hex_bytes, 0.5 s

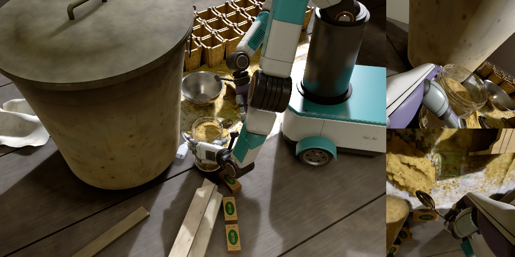R 148 1097 1082, 1 39 -92, 33 87 37, 0, tips 16 41 121, 24 53 121, 6 55 122, -8 29 64, -17 31 56. L 3 1070 962, 5 44 90, 100 -6 -2, 93, tips 11 11 120, 22 -113 114, 3 -106 122, -13 -105 119, -28 -97 101. Camera 1204, -3 72 69, 100 4 0

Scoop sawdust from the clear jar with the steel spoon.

7F88438388038387F4FFF8138017FF8008008008008008008008008008008008007FF8037FD8018007FF05F800800800800800800800800800800800800800800800
